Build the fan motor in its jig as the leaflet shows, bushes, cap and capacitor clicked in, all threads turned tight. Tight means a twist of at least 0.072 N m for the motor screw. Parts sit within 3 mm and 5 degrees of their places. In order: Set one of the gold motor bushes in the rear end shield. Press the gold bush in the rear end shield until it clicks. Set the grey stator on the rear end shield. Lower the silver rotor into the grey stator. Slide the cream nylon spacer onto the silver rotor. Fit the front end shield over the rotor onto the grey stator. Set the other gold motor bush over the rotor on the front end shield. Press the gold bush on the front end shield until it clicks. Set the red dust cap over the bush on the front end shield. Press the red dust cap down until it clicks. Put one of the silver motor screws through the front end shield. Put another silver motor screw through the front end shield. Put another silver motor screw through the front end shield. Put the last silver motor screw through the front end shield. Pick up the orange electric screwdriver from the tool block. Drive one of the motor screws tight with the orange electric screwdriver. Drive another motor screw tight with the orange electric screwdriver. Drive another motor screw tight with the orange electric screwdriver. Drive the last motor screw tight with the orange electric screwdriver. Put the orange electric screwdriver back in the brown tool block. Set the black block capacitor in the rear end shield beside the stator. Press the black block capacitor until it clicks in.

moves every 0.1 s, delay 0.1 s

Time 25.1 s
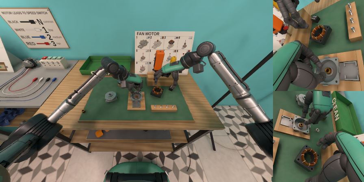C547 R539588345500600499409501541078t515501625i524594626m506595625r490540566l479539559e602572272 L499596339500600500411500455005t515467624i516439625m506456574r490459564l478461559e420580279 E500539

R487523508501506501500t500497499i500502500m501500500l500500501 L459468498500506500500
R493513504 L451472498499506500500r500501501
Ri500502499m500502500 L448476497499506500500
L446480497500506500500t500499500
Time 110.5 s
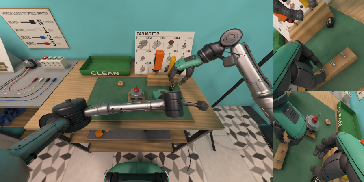C547 R552576337500600500403500526020t515529624i523564625m506564625r490540566l479539559e607569269 L534601319501600508490508401003t515467624i516441626m506456574r490459566l479461560e447572291 E500539

Lt499496500i500506500
Lt499498500
Lt500499499i500504498r500500499l500500499
Lm500500499r500500498
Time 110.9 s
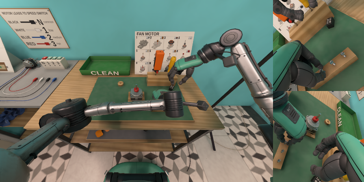C547 R552576337500600500403500526020t515529624i523564625m506564625r490540566l479539559e607569269 L534601319501600508490508401000t515465625i516445627m506456574r490459566l479461560e447572291 E500539

Li500502499m500500498l500500498
hold
hold
L500491499
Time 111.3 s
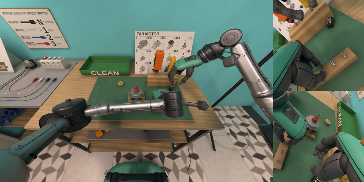C547 R552576337500600500403500526020t515529624i523564625m506564625r490540566l479539559e607569269 L534601319501600508490508401000t515466624i516445626m506456572r490459564l478461558e447572291 E500539

L499481500
L496475501501495500500
L491475503500490500500e506490505
L483478505500485500500e502488506
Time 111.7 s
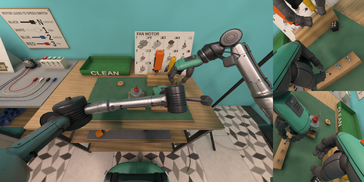C547 R552576337500600500403500526020t515529624i523564625m506564625r490540566l479539559e607569269 L533594320500600509494509401000t515466624i516445626m506456572r490459564l478461558e448571292 E500539

L475481508500482500500e495482509
L470486509500480500500e487471514
L468489510500480500500e482454518
L467491511500480501500e480447517
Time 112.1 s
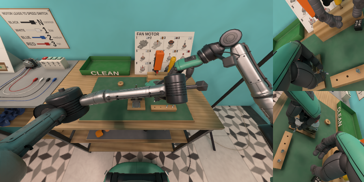C547 R552577337500600500403500526020t515529624i523564625m506564625r490540566l479539559e607569269 L525588322499600509516509402000t515466624i516445626m506456572r490459564l478461558e446564296 E500539

L466492511500480501500e481450512
L466494511499480500500e483459507
L467494511499480500500e484465503
L467495511499480500500e486470501
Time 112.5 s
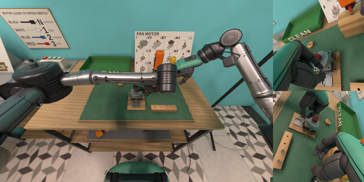C547 R552576337500600500403500526020t515529624i523564625m506564625r490540566l479539559e607569269 L510584327496600508545509411000t515466624i516445626m506456572r490459564l478461558e438544301 E500539

L467497510500480500500e487474499
L468501510500481500500e487480498
L471504510500482501500e490485498
L481512506499488501500e496490499
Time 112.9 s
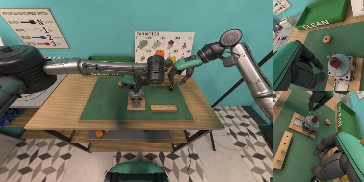C547 R552576337500600500403500526020t515529624i523564625m506564625r490540566l479539559e607569269 L497584331494600507567509426000t515466624i516445626m506456572r490459564l478461558e432534300 E500539

L492517502e500493500
L499513500e502495500
hold
hold
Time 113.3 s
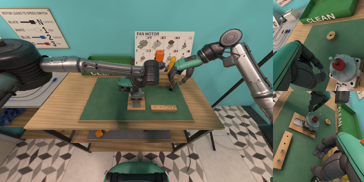C547 R552576337500600500403500526020t515529624i523564625m506564625r490540566l479539559e607569269 L493589332493600505572509432000t515466624i516445626m506456572r490459564l478461558e431530300 E500539

hold
hold
L504500501498500499500
L507500502496500498500e504496501
L506499501497500498500e505496501
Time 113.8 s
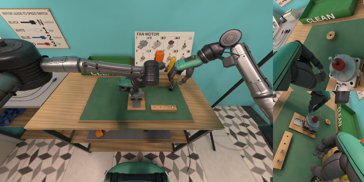C547 R552577337500600500403500526020t515529624i523564625m506564625r490540566l479539559e607569269 L494590332493600505572508431000t515466624i516445626m506456572r490459564l478461558e432530300 E500539

Le501496500
hold
hold
hold
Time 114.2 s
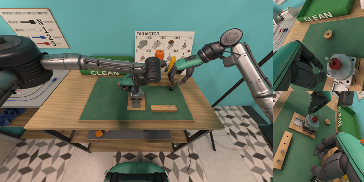C547 R552576337500600500403500526020t515529624i523564625m506564625r490540566l479539559e607569269 L495589332495600502572505431000t515466624i516445626m506456572r490459564l478461558e433529300 E500539

L499501500
Le502494500
L499502500
L500501500e502490499
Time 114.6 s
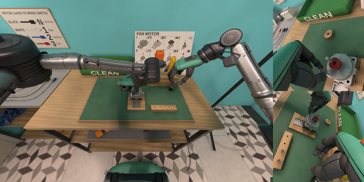C547 R552576337500600500403500526020t515529624i523564625m506564625r490540566l479539559e607569269 L495589332495600502572505431000t515466624i516445626m506456572r490459564l478461558e433528300 E500539

L500503500499500500500e502490499
L500502500e503490499
L500504500e503494500
L500502501e503495500
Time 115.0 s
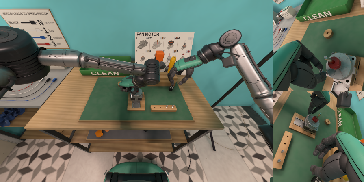C547 R552577337500600500403500526020t515529624i523564625m506564625r490540566l479539559e607569269 L495591333495600501572504431000t515466624i516445626m506456572r490459564l478461558e434525300 E500539

L499502500e502497500
hold
hold
hold
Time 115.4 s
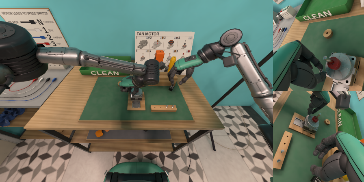C547 R552576337500600500403500526020t515529624i523564625m506564625r490540566l479539559e607569269 L495592333495600501572505431000t515466624i516445626m506456572r490459564l478461558e434523300 E500539

L500500500
hold
L501500500e503496500
Le503491499
L500500500
L500501500e502494499
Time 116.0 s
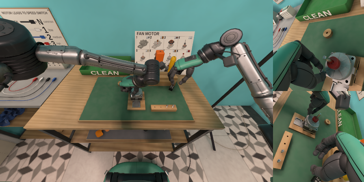C547 R552576337500600500403500526020t515529624i523564625m506564625r490540566l479539559e607569269 L495592332495600501572505431000t515466624i516445626m506456572r490459564l478461558e435521300 E500539

L500503500e502498500
L500501500e502498500
hold
hold
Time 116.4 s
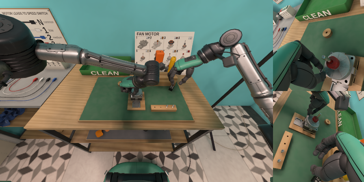C547 R552576337500600500403500526020t515529624i523564625m506564625r490540566l479539559e607569269 L495593333495600501572505431000t515466624i516445626m506456572r490459564l478461558e436520300 E500539

hold
L500503499t502496500m500500499r500500499
L500506499t502495499i501503498m500500498r500500498l500500499
L500509500t502494499i501505498m500500498l500499498
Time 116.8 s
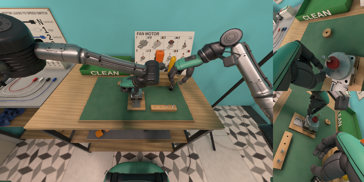C547 R552576337500600500403500526020t515529624i523564625m506564625r490540566l479539559e607569269 L495593333495600501572505431000t515466624i516445626m506456572r490459564l478461558e436520300 E500539

L499509500t500495499m500500498r499499498
L499508500
L500506500m500500499
hold
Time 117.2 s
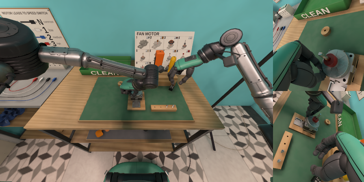C547 R552576337500600500403500526020t515529624i523564625m506564625r490540566l479539559e607569269 L495596332495600501572504431000t515465624i516445626m506456569r490459561l478460556e436522300 E500539

Lt501496499i500504499
Lt500499500i500501500
Lt500501500i500499500
Lt500502500
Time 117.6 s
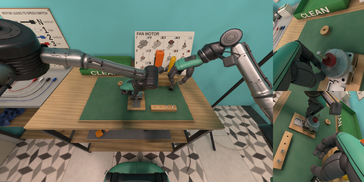C547 R552576337500600500403500526020t515529624i523564625m506564625r490540566l479539559e607569269 L495597332495600501572504431000t515465625i516445626m506456569r490459561l478460556e436522300 E500539

Lt500502500i500498500
Lt500503500i500498500
Lt500505500i499496500
Lt501506500
